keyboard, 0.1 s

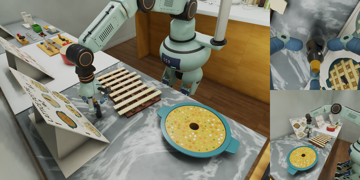R -214 531 541, 0 100 1, -82 1 -57, 44, tips 0 -30 132, 26 15 132, -26 15 132. Base. Camera 597, -5 64 77, 100 7 0

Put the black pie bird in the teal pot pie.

> d2 r4 s1
